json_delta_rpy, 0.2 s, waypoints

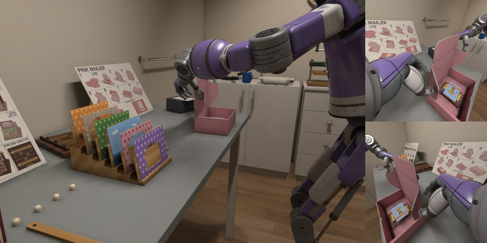R 537 -99 965, -31 54 -78, 82 57 7, 45, tips 15 17 124, 21 77 125, 4 77 125, -12 77 121. L 524 145 965, -25 -56 -79, -87 48 -7, 45, tips 15 -17 124, 21 -77 125, 4 -77 125, -12 -77 122. Base. Camera 169 1139 1146, 36 -89 -27, -93 -38 0

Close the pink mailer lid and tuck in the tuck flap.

{"right": {"position": {"x": -10.8, "y": 17.9, "z": -0.7}, "rotation": {"roll": 1.2, "pitch": 1.0, "yaw": -4.0}, "thumb": {"thumb_x": 0.1, "thumb_y": -0.2, "thumb_z": 0.0}, "index": {"index_x": -0.1, "index_y": -0.7, "index_z": 0.0}, "middle": {"middle_x": 0.0, "middle_y": 0.5, "middle_z": 0.0}, "ring": {"ring_x": 0.1, "ring_y": -0.5, "ring_z": 0.0}}, "left": {"position": {"x": -7.9, "y": -19.3, "z": -0.7}, "rotation": {"roll": -1.4, "pitch": 1.1, "yaw": 4.0}, "thumb": {"thumb_x": 0.2, "thumb_y": -0.1, "thumb_z": 0.0}, "index": {"index_x": 0.0, "index_y": -0.3, "index_z": 0.0}, "middle": {"middle_x": 0.0, "middle_y": -0.5, "middle_z": 0.0}, "ring": {"ring_x": 0.1, "ring_y": 0.5, "ring_z": 0.0}}, "base": {"forward": 0.0, "left": 0.1, "turn_left": 0.0}}
